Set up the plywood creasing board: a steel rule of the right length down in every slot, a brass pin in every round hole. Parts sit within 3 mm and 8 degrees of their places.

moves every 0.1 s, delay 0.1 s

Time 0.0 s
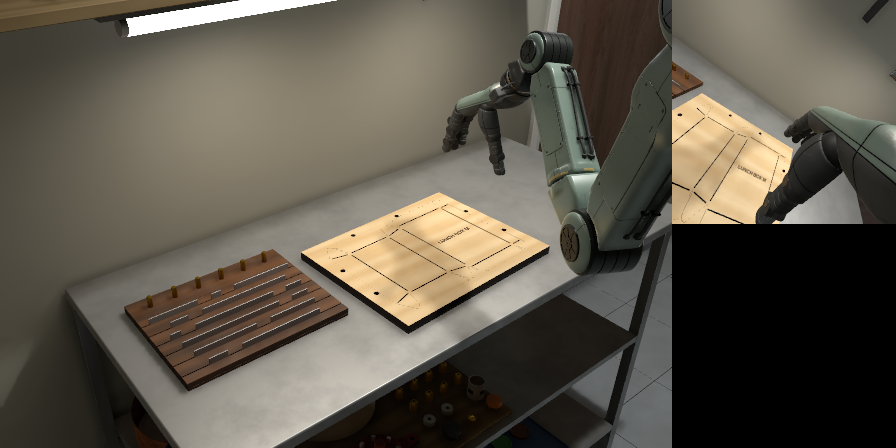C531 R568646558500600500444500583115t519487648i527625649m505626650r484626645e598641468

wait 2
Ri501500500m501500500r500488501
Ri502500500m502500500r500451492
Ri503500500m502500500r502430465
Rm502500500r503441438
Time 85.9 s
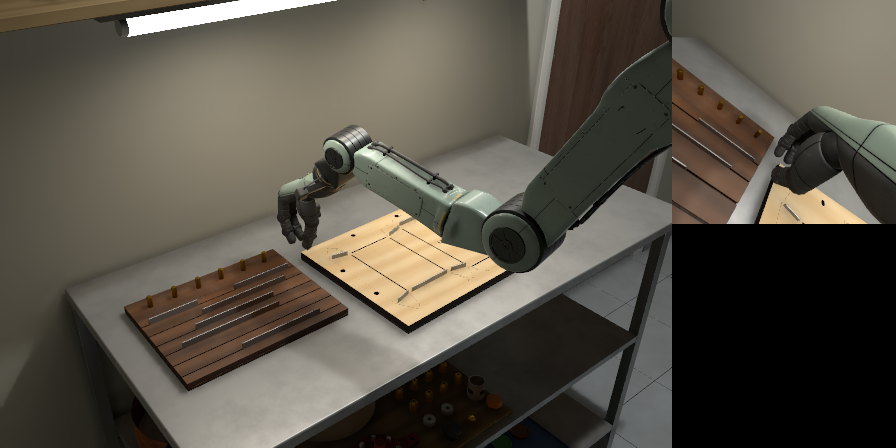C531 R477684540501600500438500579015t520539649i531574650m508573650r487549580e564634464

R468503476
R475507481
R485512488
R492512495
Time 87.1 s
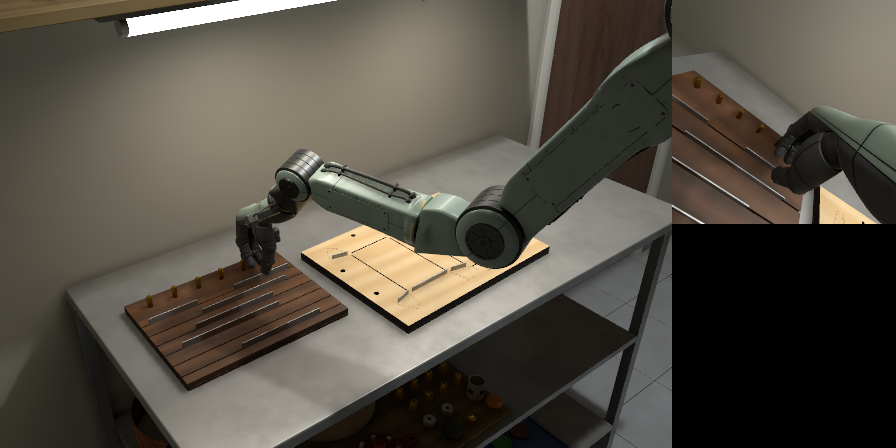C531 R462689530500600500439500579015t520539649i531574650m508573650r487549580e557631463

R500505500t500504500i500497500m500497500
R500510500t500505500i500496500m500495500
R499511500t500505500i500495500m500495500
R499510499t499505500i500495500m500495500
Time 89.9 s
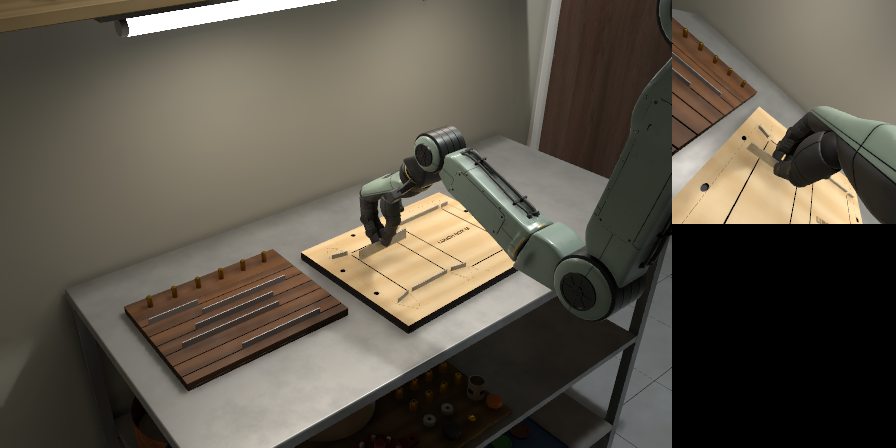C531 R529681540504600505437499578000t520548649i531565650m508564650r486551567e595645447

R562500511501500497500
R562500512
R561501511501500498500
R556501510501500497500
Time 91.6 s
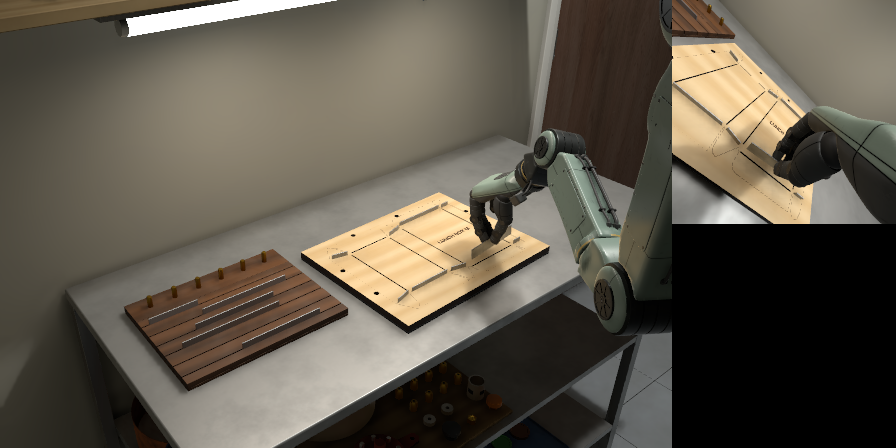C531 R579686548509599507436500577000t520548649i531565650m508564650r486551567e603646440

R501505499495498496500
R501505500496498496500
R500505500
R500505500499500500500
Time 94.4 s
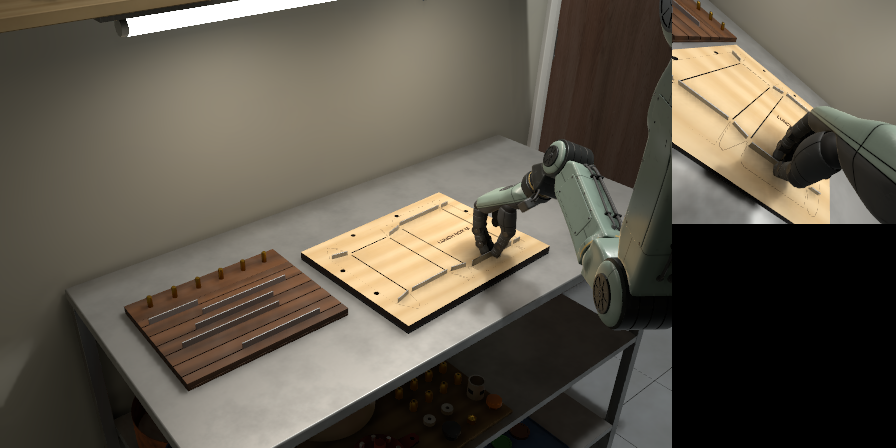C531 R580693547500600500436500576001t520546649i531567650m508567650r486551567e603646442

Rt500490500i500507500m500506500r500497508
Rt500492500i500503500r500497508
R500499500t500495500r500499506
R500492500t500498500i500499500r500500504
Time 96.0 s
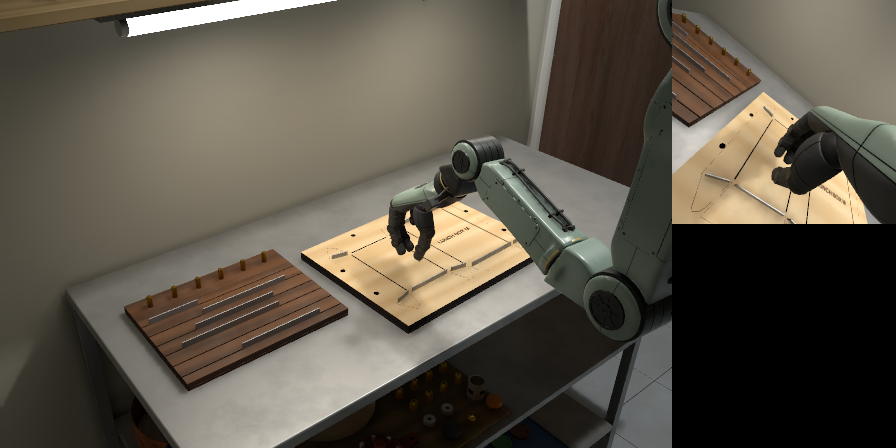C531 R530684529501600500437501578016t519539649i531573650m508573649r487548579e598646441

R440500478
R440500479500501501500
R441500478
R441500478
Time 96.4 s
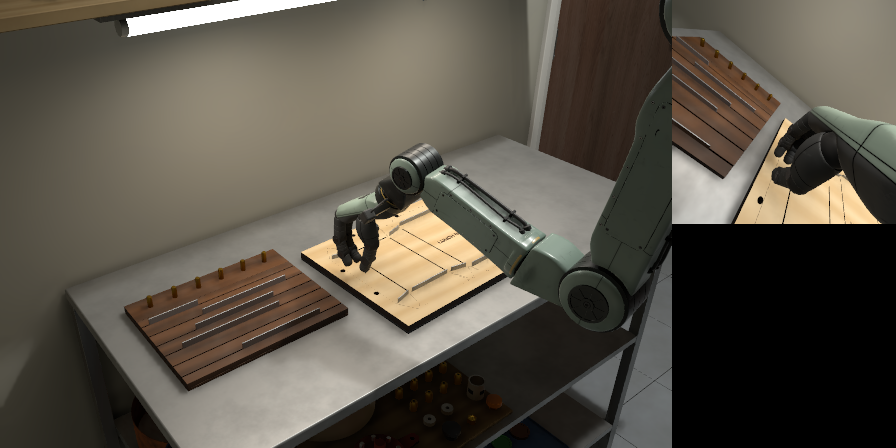C531 R503684520501600500438501579016t519539649i531574650m508573649r487548579e587645446

R441500478
R441499478
R442499479500501501500
R447499481
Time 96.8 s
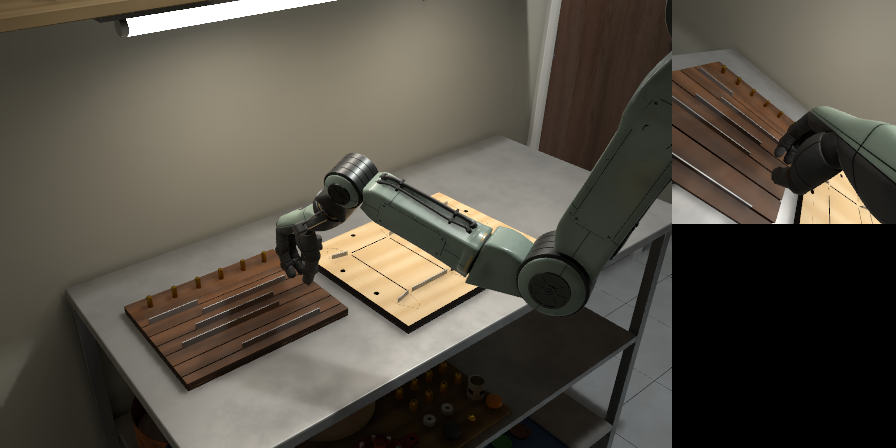C531 R476684511501600500439501579016t519539649i531574650m508573649r487548579e570640450

R453500482
R461503486
R469507489
R481511493
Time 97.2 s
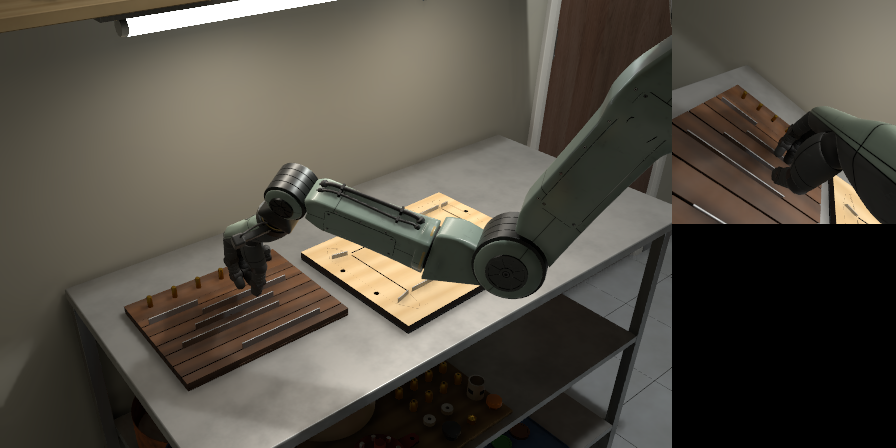C531 R456685504501600500439500579016t519539649i531574650m508573649r487548579e556634451

R492513497
R498509500
hold
hold
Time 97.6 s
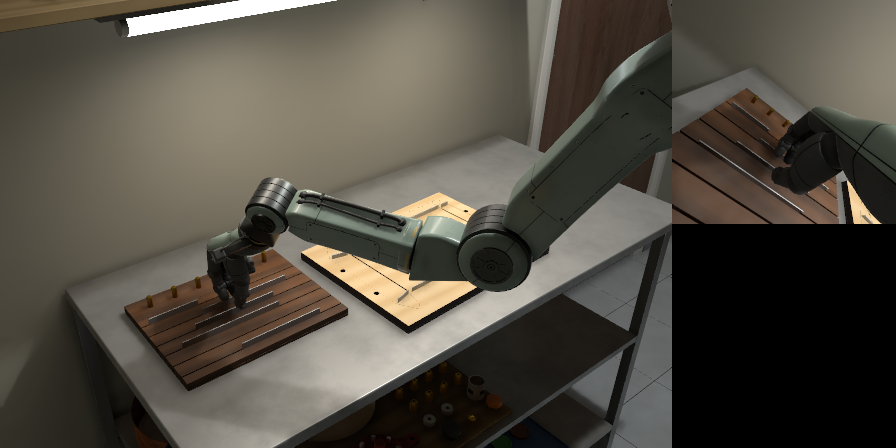C531 R452689503500600500439500579016t519539649i531574650m508573649r487548579e555633451

hold
hold
R500505500t500504500i500496500m500497500
R500510500t500506500i500495500m500496500
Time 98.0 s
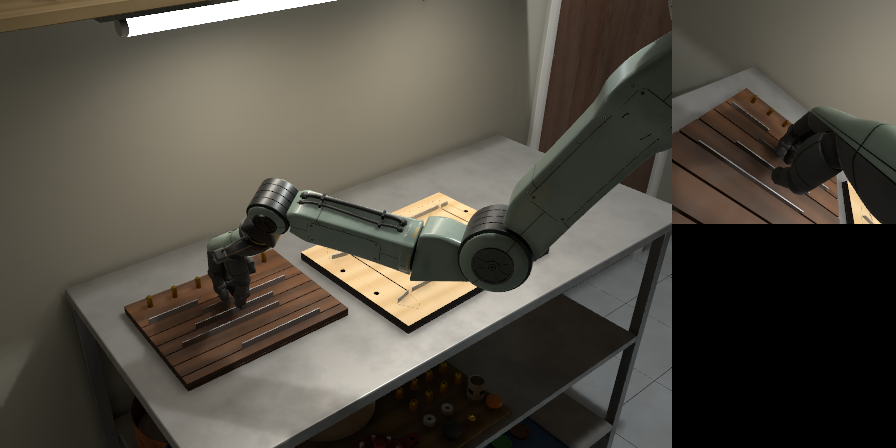C531 R452690503500600500439500579014t519539649i531573650m508572649r487548579e555633451

R500512500i500495500m500496501
R500511500t500505500i500495500m500496500
R500506500t500505500i500495500m500495500
Rt500505500i500494500m500495500
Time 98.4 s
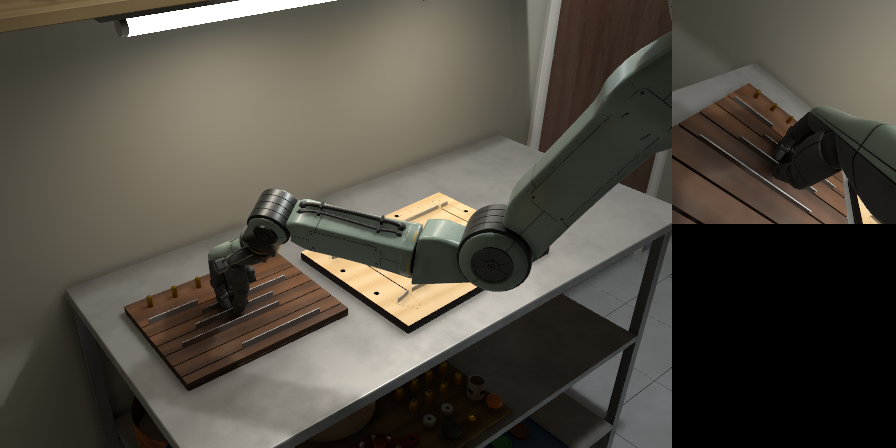C531 R452693503500600500439500579002t519545649i531566650m508567650r487548579e555633451

Rt500500499m500495500
Rt501504498i500498499m500500499
Rt501509497i499497498m499499498r500501498
Rt501513496i499497498m499499498r500500496
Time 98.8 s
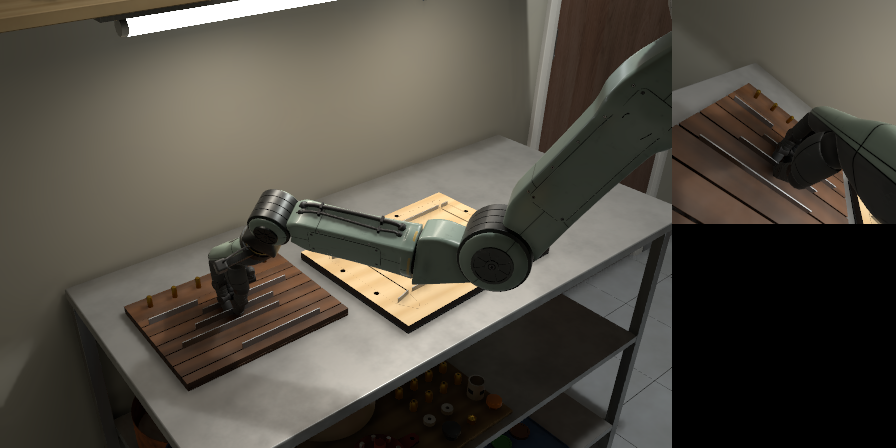C531 R452694503500600500439500579000t519546649i531564650m508564649r487548579e555633451

hold
Rt501510497i499495498m500497499r500500497
R500500501r500500497
R500492501r500500497
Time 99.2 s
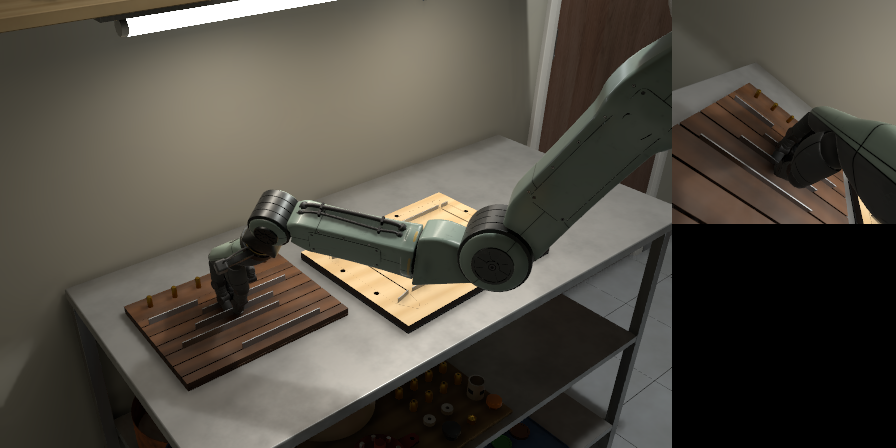C531 R452694503500600500439500579000t519547648i531564650m508564649r487549574e555633451

R501483501500501500500r500501497
R505476503500504500500r500501497
R511473505500507500500
R520478509500513499500r500501497
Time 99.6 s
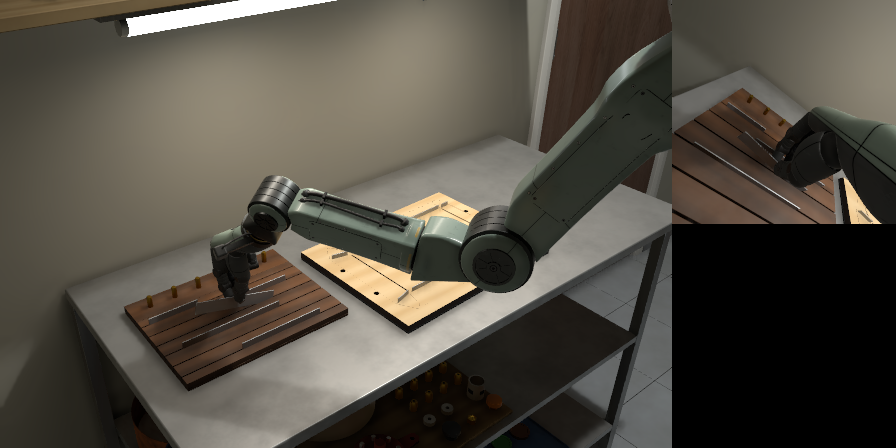C531 R455685504500600500444500583000t519549648i531564650m508563649r487550571e556633451

R527487513500518499500
R532495516501520498500t501507498i499497499r500501498
R535499517501522498500r500502498
R535499518500523498500m500498499
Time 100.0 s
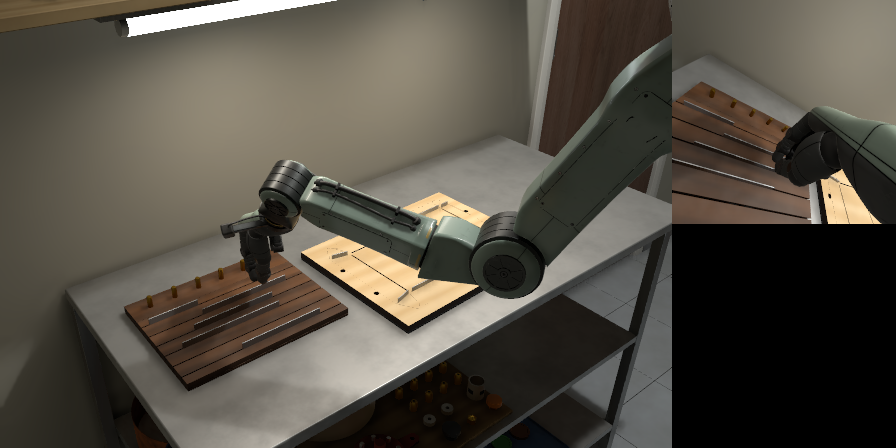C531 R468681510501600501471499596000t519552647i531563649m508563649r486551568e560636450

R536500517500523497500
R535500517500523497500i499496499
R535501518500523498500
R536500518500523498500t501500500i500499500m500501500
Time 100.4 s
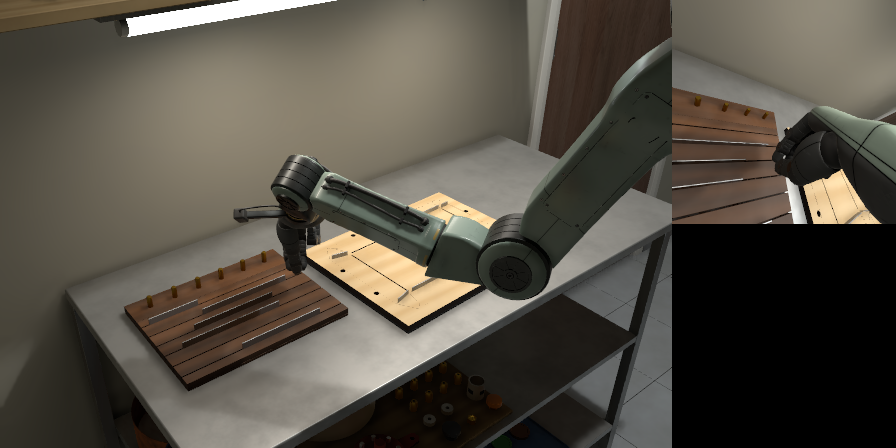C531 R484681517503600500505500600000t519552648i531563650m508563649r486552567e563636452

R536500517500523497500m500500501r500499502
R536500518500523497500t500501500r500498504
R535500518499523498500m500499500r500498504
R535500518499523498500r500499503
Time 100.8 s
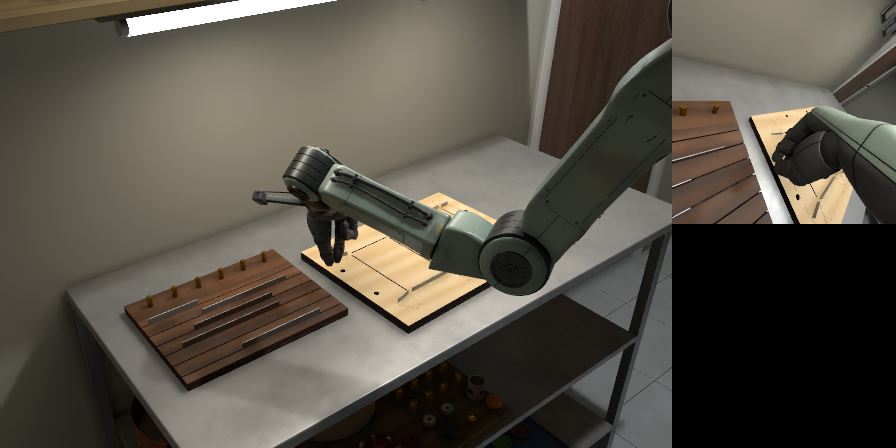C531 R500681524505600497539501592000t519551648i531563650m508564650r487550570e564636455

R535500518500523498500i499498499r500499502
R533500517499522498500
R530500515499519498500r500500501
R525503512499516498500
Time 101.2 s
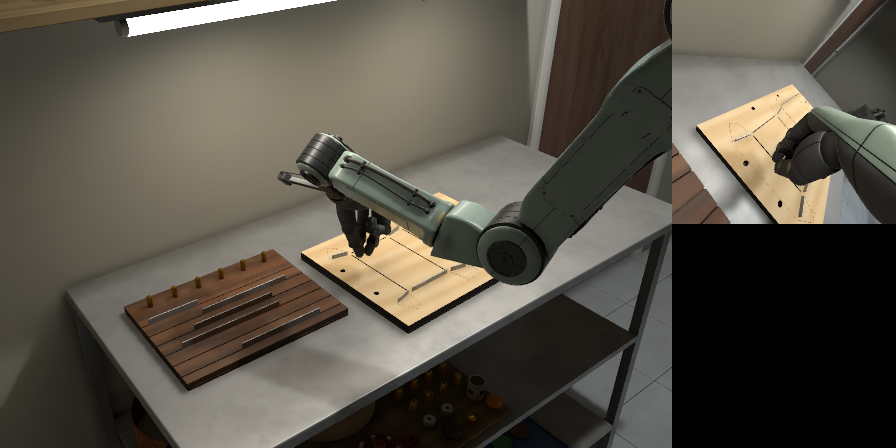C531 R515681531505600494566501575000t519551648i530563650m508564649r487549572e565635460

R520506510499513498500
R514510507500509499500
R508512504500505499500
R504508501500503499500
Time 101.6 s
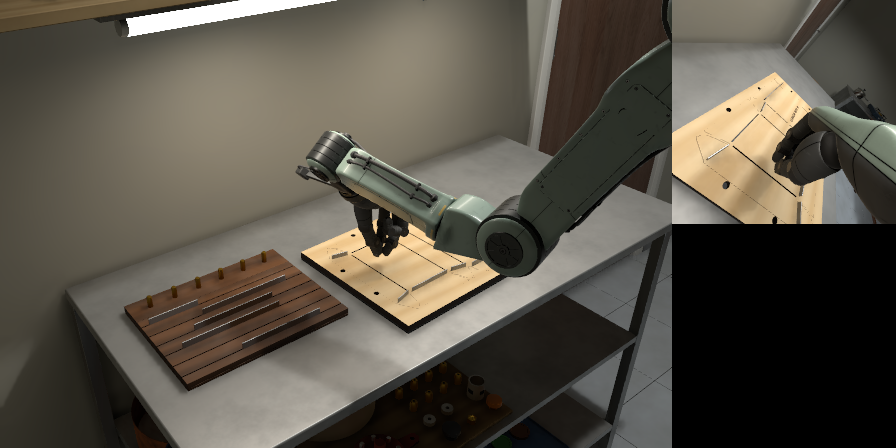C531 R521685534506600492576500565000t519551648i530563650m508564649r487550573e565635463

hold
R500500500
hold
hold
R496496498500497500500t501501500i500499500r500500501
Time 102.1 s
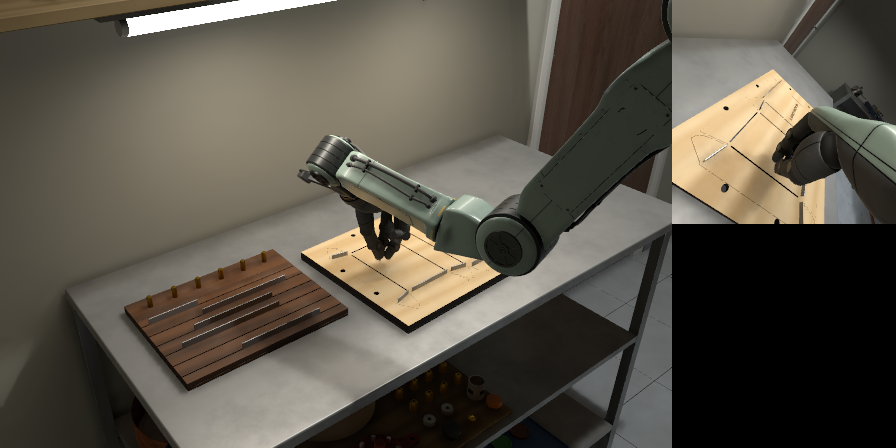C531 R522686534506600493577500564000t519551648i530563650m508564649r487550573e565634463

R492492496500494500500t500496500i500504500m500504500r500499503
R487494493500492501500t500490500i501509500m500509500r500499506
R482498491501489501500t500489501i501511501m500509501r500499506
R477500489501485501500i500507501
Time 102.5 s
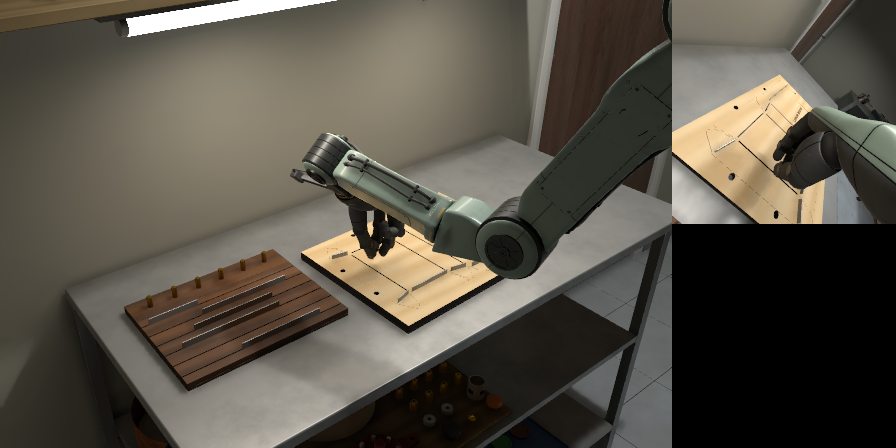C531 R516683532506600494568500573009t519542648i531571650m508571650r487549578e564635461

R474500487500483501500t500496500
R471500485501481501500m500501500
R468500483501479501500
R467500483500479502500
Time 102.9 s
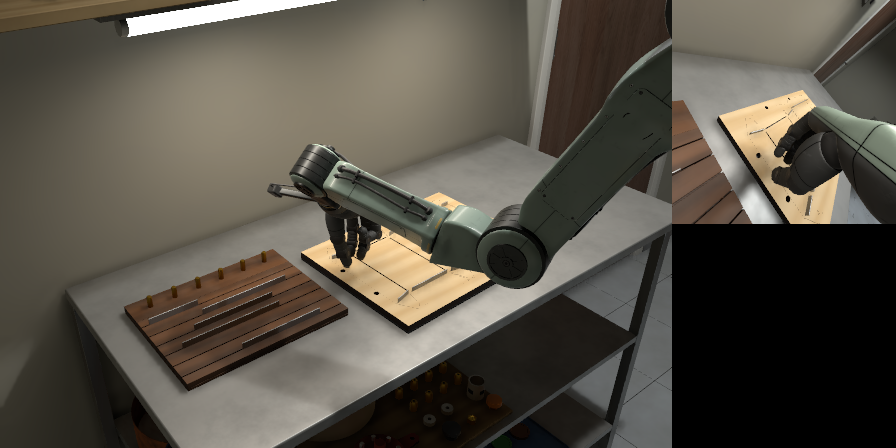C531 R503683526507600497544500590016t519539649i531573650m508573650r487548580e563636456

R467500483500479502500
R467500483500478502500
R466500484500478502500
R466500484500478502500
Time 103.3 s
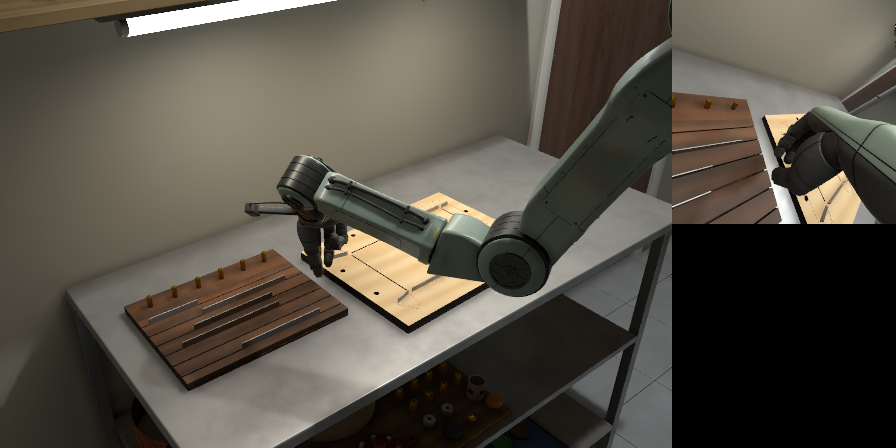C531 R488684519506600499512500599016t519538649i531573650m508574650r487548580e562636452

R466500483500478503500
R467500484500479503500
R467500484500479502500
R467499484500478502500
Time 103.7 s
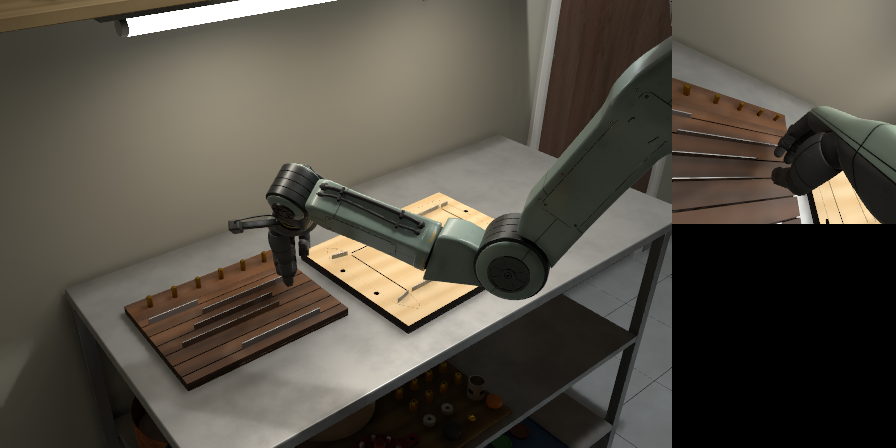C531 R472684512504600501479500598016t519538649i531573650m508574650r487548580e560636451

R467500484499478503500
R470500486499480502500
R473500488499483502500
R477503489499486502500
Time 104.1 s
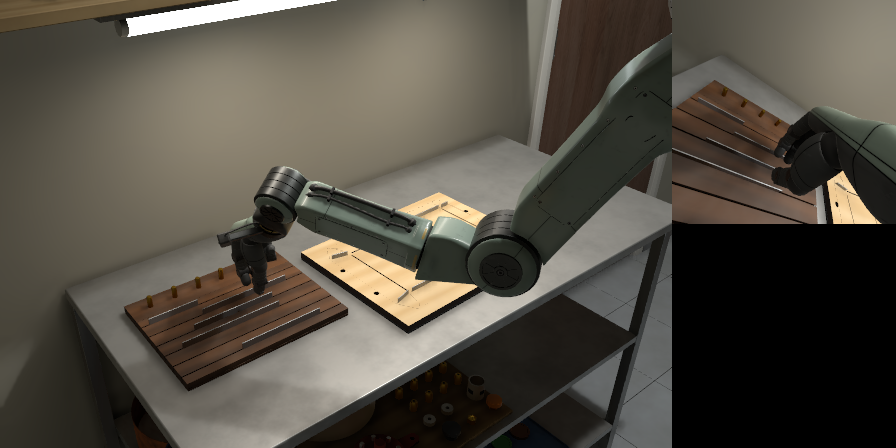C531 R459684506502600501451500587016t519538649i531573650m508574650r487548580e557634451

R482508491499488502500
R488511494499492502500
R493512497499495501500
R497508499
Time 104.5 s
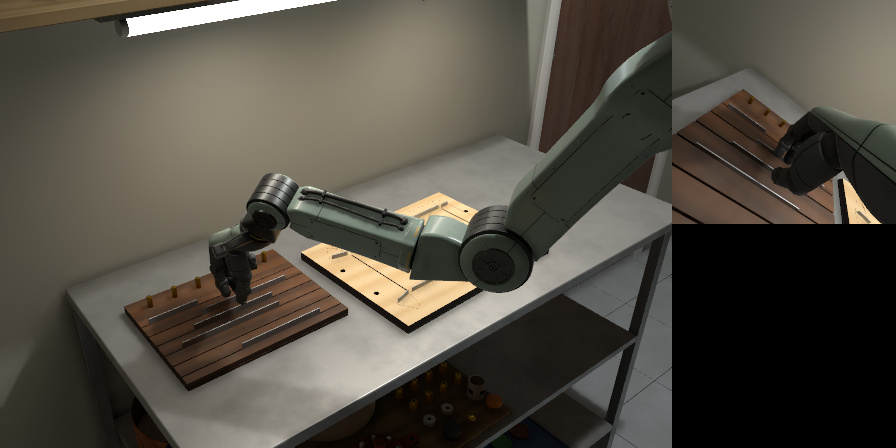C531 R452688503501600500439500580016t519538649i531573650m508574650r487548580e555633451

hold
hold
R501500500
hold
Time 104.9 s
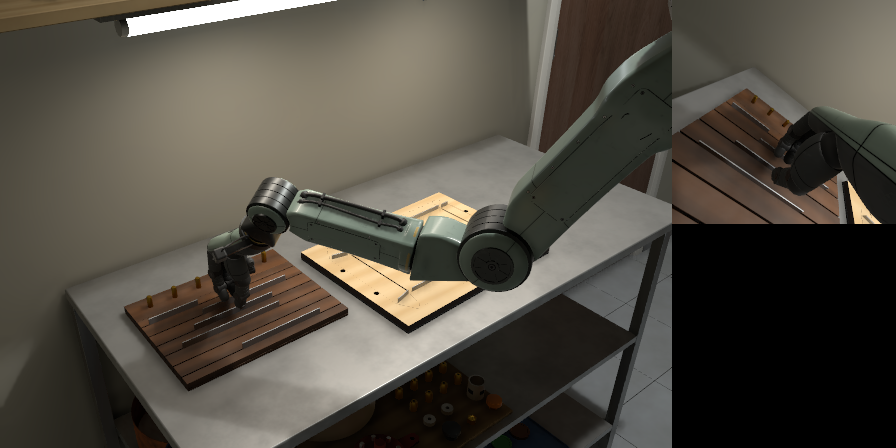C531 R452689503500600500439500579016t519538649i531573650m508574650r487548580e555633451

hold
R500505500t500502500i500497500m500498500
R499511499t500505500i500494500m500495500
R499512499i500493499m500495500
R499510499t500504500i500493499m500494500
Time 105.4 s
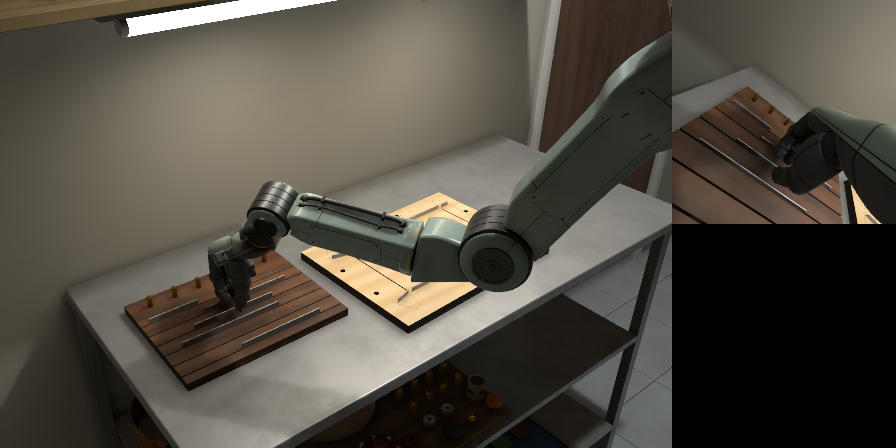C531 R452692502500600499439501579009t519541649i531569651m508570650r487548580e555633451

R500506499t500504500i500494500m500494500
Rt500504500m500495500
R500502500t500504500i500499500m500496500
Rt500501499i500497499m500499499
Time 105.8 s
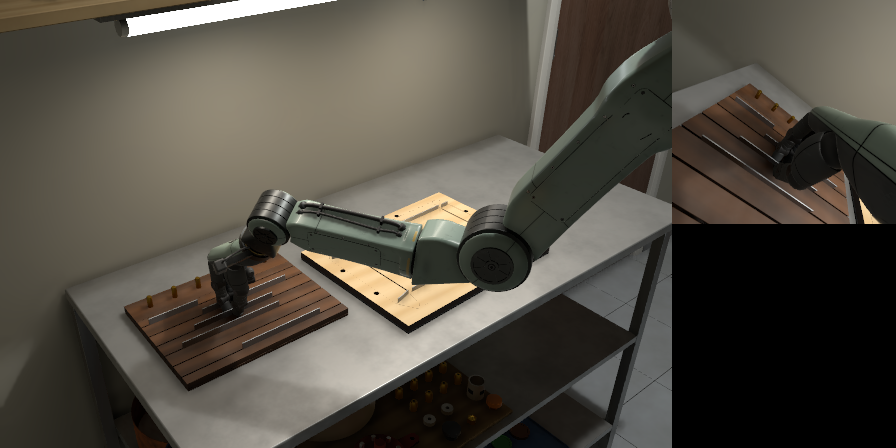C531 R452694502500600500439500579000t519545649i531564651m508564650r487548580e555633451

Rt501505498i499496498m500498498r500500498
Rt501509497i499494498m500496498r500500496
Rt501510497
Rr500500496
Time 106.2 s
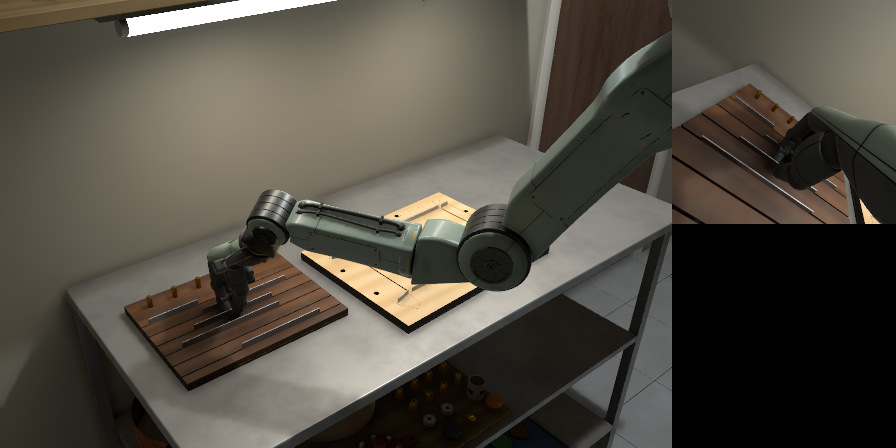C531 R452694502500600500439500579000t520546648i531563650m508563650r487549577e555632451

R501500500t501510497i498494498m499496498r500500497
R501493499r500500497
R501484500501501500500r500501497
R506475503501504500500
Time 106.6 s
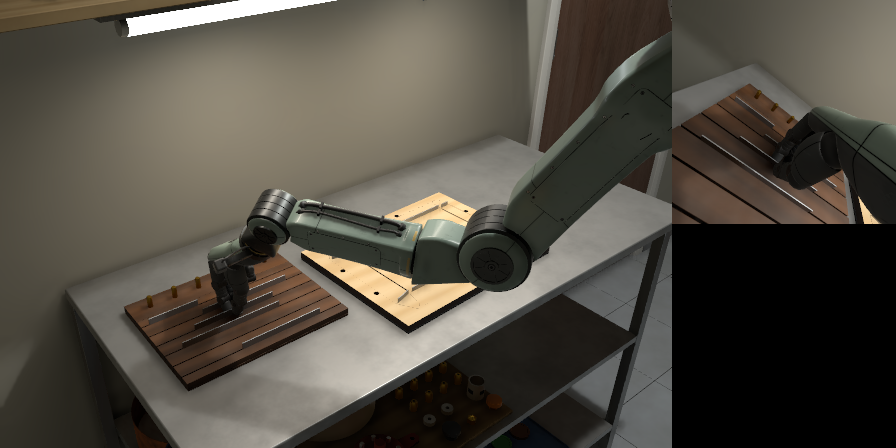C531 R452692502500600500439500580000t520546648i531563650m508563650r487549573e555633451

R512472506500507500500r500501497
R520478510500512499500
R527487514500518498500r500501497
R531495516500521498500
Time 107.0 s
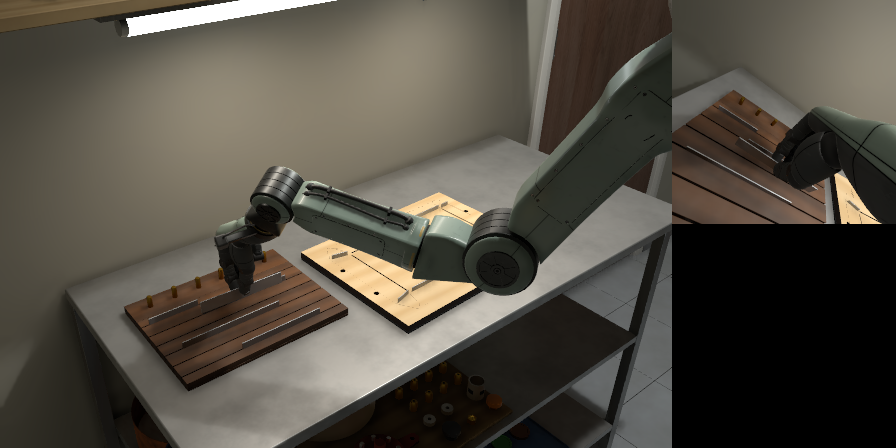C531 R459682505500600501452500588000t519546648i531562650m508563650r487550570e558634451

R534498517500522498500
R535499518501523498500r500501499
R536500518501523498500
R536500518500523498500
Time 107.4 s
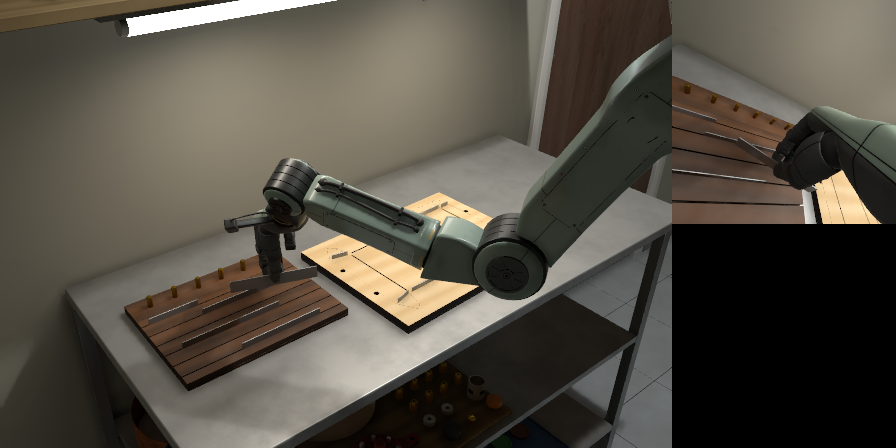C531 R474681512502600501484500599000t519546648i531562650m508563650r487551568e562636451

R535500518500523498500
R535500519500523497500
R535500518500523497500
R535499518500523498500
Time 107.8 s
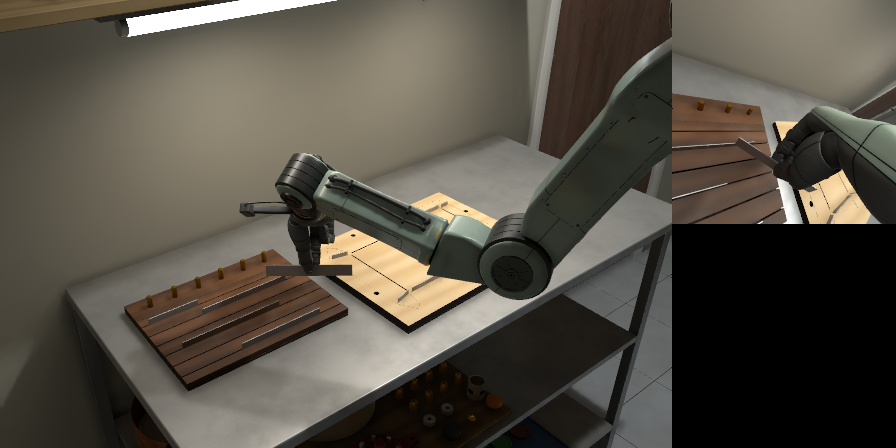C531 R490681520504600499518500598000t519546648i531562650m508563650r487551568e563636453

R536499518499523498500
R536500519499523498500
R535500519500523498500
R532500517499521498500
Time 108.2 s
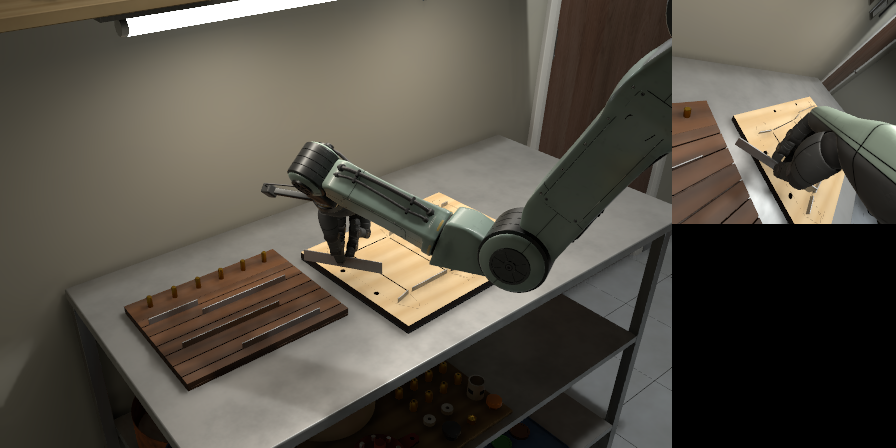C531 R506681527505600496551501586000t519546648i531562650m508563650r487551568e564636457

R529500515499519498500
R526502513499517498500
R521505511500513498500
R514509507500509499500
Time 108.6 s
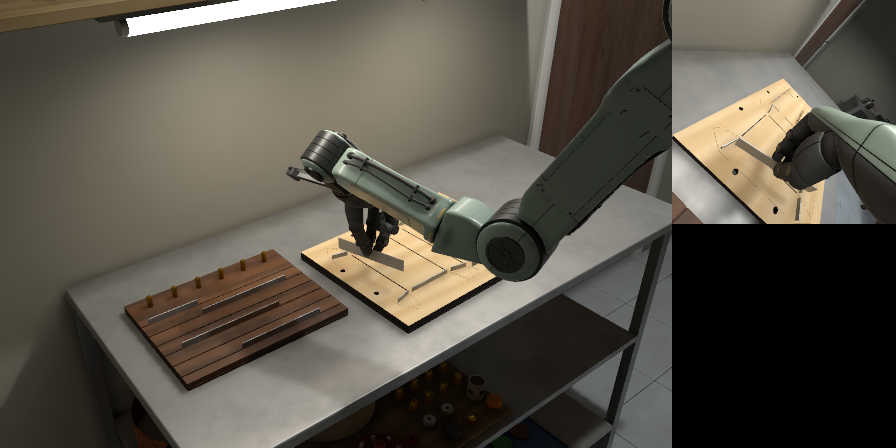C531 R518682533506600493572501569000t519546648i531562650m508563650r487551568e565635462

R508512504500505500500
R503508502500502500500
hold
hold
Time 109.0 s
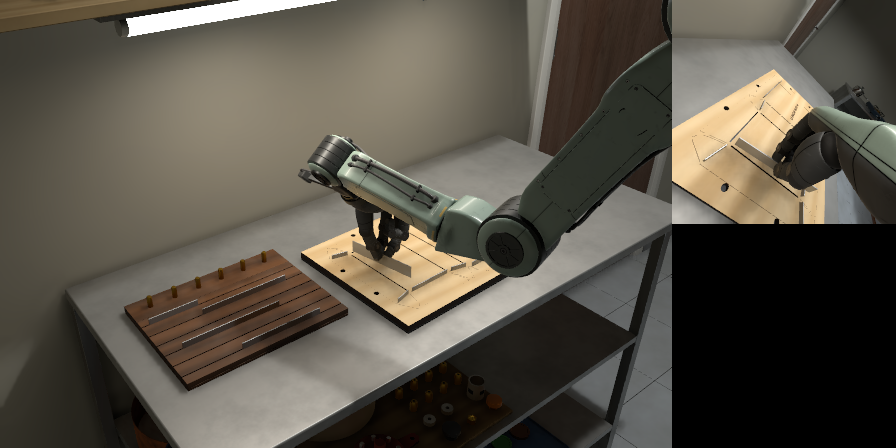C531 R521686534505600493577501564000t519546648i531562650m508563650r487551568e565635463

hold
hold
R501502499498500501500
R501505499497501503500
R501506499497501504500
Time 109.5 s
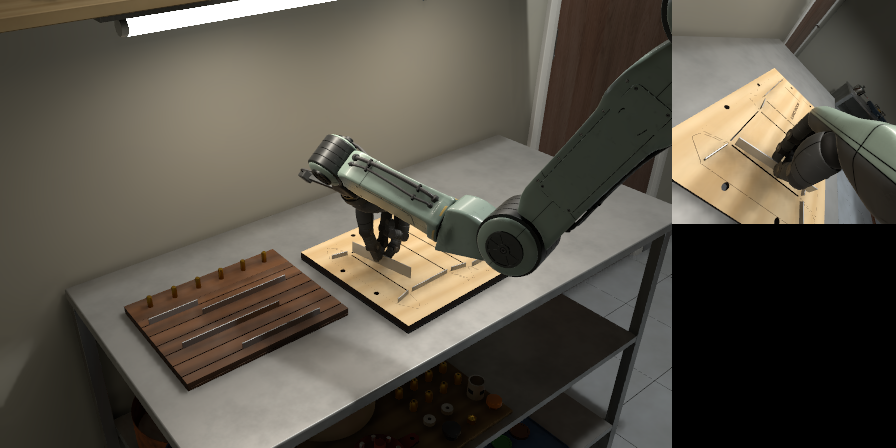C531 R522687534503599491577503563000t519546648i531562650m508563650r487551568e566635463

R500506499497501504500
R500505500
R501505500499501500500
R501504500499502500500
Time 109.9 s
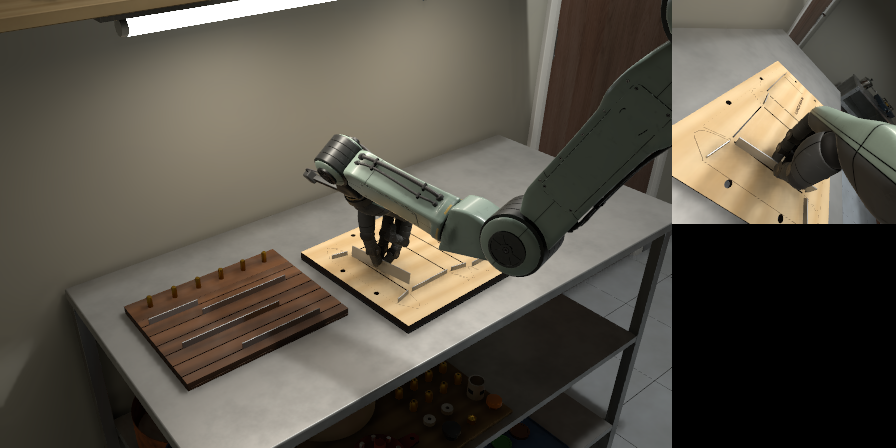C531 R522689534500599488578508562000t519546648i531562650m508563650r487551568e567635464

R501501500500503500500
R501500500500504500500
R501500500500505500500
R501500501500505500500
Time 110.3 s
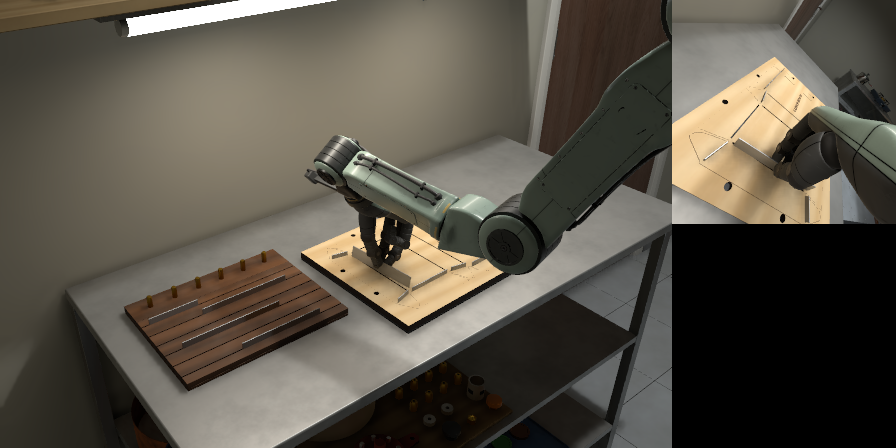C531 R522690534499599488581508557000t519546648i530562650m508564650r487551568e566634464

R500500501500503499500
R498501500501498498500
R497502499503493497500
R496503499505494497500
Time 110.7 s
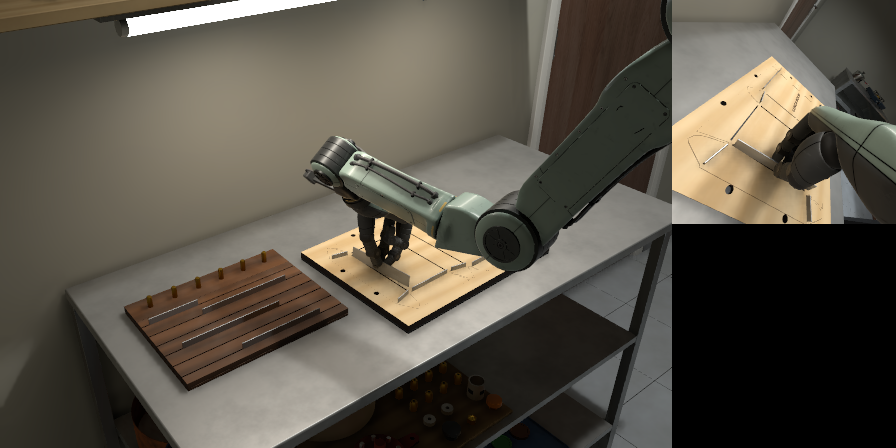C531 R521690534502599490580505560000t519546648i530562650m508564650r487551568e565634464

R496504499507498499500
R499505498507499502500
R501505498506500504500
R501503499504500503500
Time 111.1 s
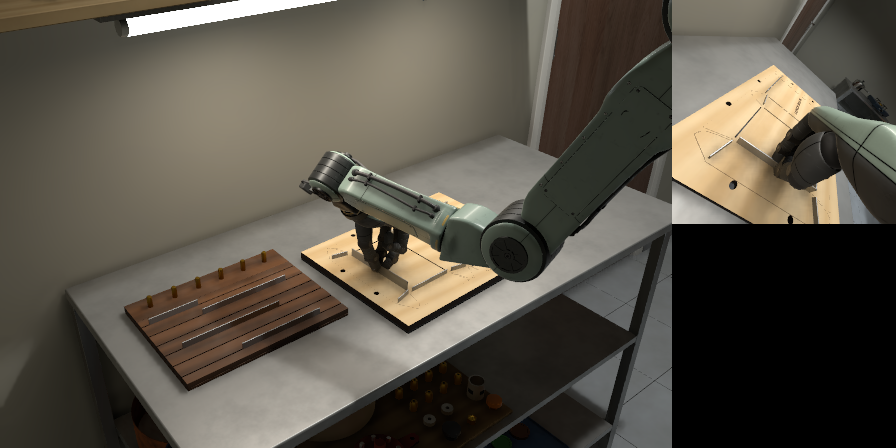C531 R521692534501600499579500561000t519546648i530562650m508563650r487551568e568636460

hold
hold
R500502500t501507498i499496499m500497499
R500503500t500502499i500499499m500499499
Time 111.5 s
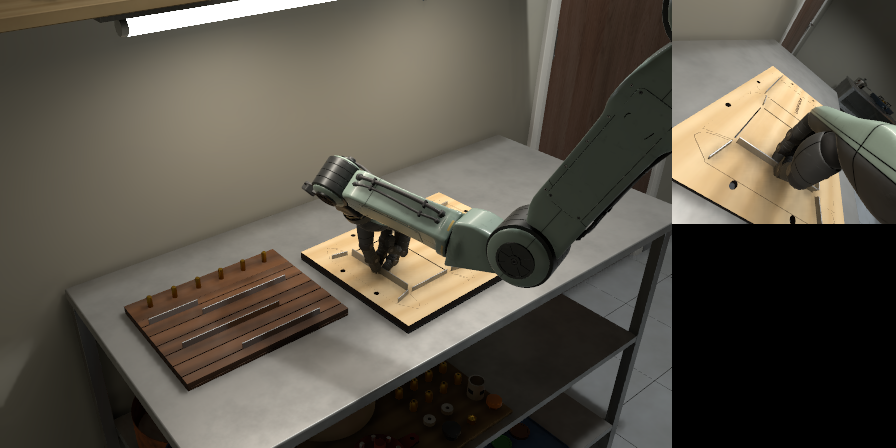C531 R521693533500600501579500561000t519546648i531563650m508563650r487551568e568637459

R500502500t500499500i500500499m500501500
Ri500501500
Rt500499500i500501500m500501500
Rt500499500i500501500m500501500
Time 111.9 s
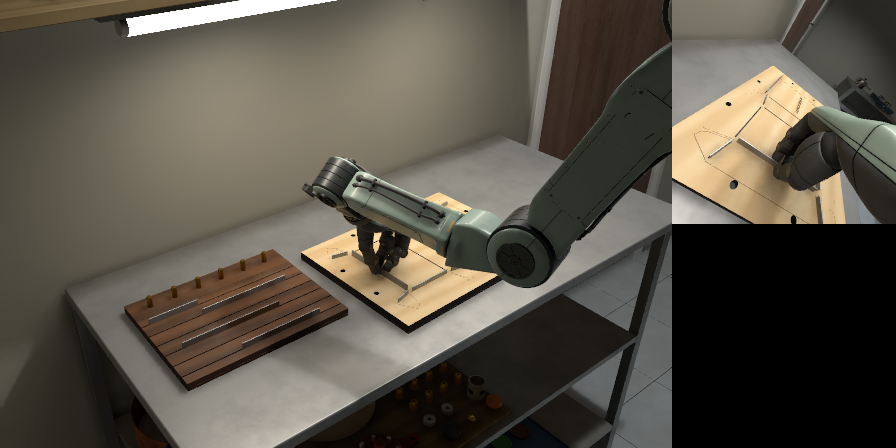C531 R521693533500600501579500561000t519545648i531564650m508565650r487551568e568637459

Rt500497500i500503500m500503500
Rt500492500i500510500m500508500r500499503
Rt501490500i501513500m500508500r500497507
Rt501490500i500512499r500497508
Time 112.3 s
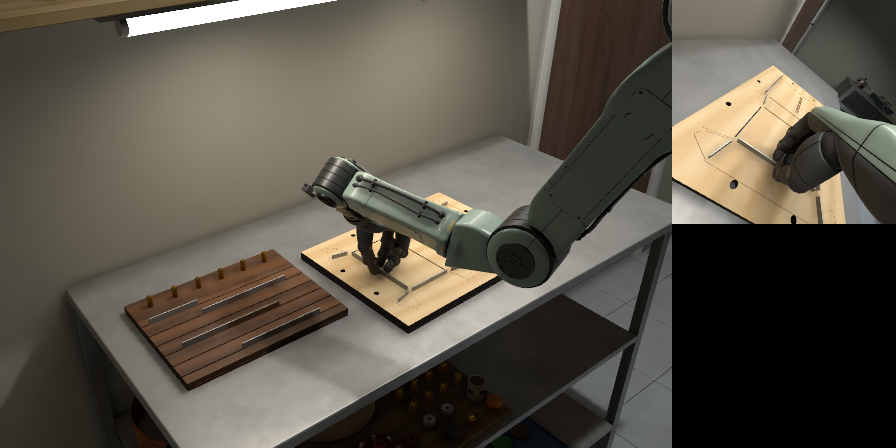C531 R521693533500600501579500561014t519539648i531572650m508571650r487550571e568637459

Rr500499507
R500499500t500500501i499500500r500500506
R500492500t500504500i500499501m500499500r500500503
R499484499500499499500t500509499i500497500m500497499r500500499
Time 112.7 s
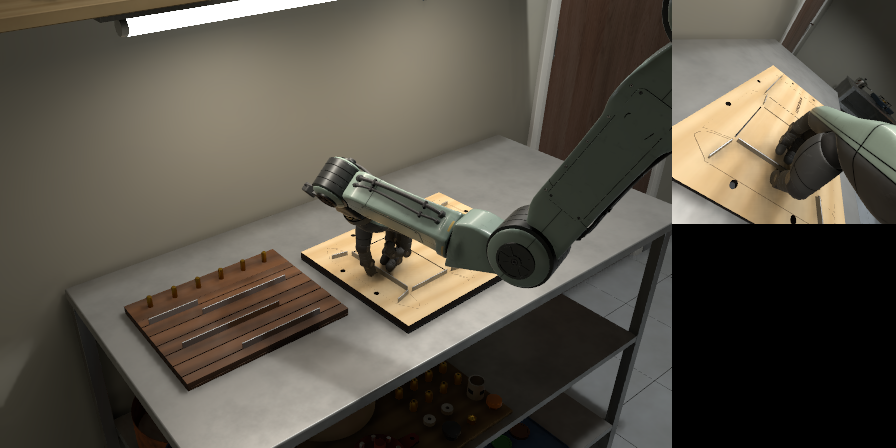C531 R521692533500600501579500561021t520535649i530577650m508573650r487548579e569637459

R495481494499494499500t501511497i500496499m500495498r500500496
R489482489499489500500t500501500i500498500m500501500r500500501
R485487485500485500500t500497501i500502501
R482492482500483500500t500499500i500501500m500501500r500500502
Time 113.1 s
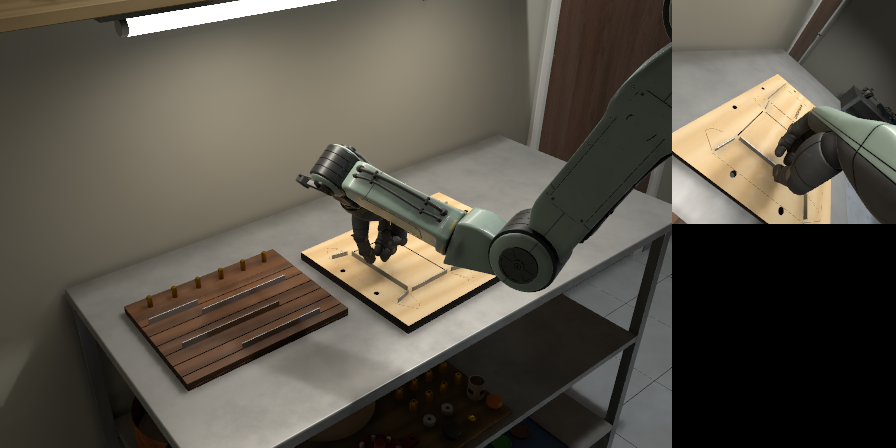C531 R517685529500600500568500573014t520541648i531575650m508572649r487548579e569638456

R479496479500480500500t499498501i500499500m500502501r500500501
R478499478500478500500t499500500i500499500m500499500
R477500478500478501500t500503500i500498500m500498500r500500498
R477500477500477501500t500499500i500500501m500501500r500500501
